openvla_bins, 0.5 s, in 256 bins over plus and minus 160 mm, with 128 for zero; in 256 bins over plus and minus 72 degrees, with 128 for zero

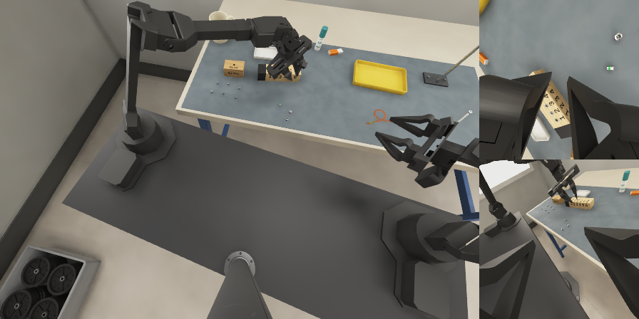R 358 -75 482, -63 -47 62, 75 -58 32, 66. L 191 -301 713, 37 22 90, -76 62 16, 22. Camera 630, 0 -40 -92

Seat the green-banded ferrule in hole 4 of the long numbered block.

128 128 128 128 128 128 255 122 137 131 157 136 188 83
